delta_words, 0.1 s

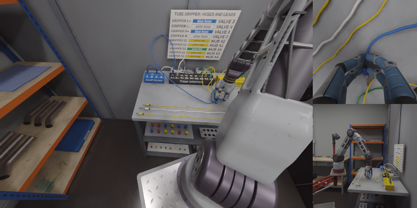R 396 486 482, -2 100 -2, -70 0 71, 0, tips 18 -5 147, 18 9 147, -18 11 145, -18 -11 145. Camera 500, 0 74 68, 100 0 0

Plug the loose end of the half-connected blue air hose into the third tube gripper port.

R left 6 up 17 near 3 tipaway 2 cw 1 tipright 1t501530479i500457468m500461474r500538475
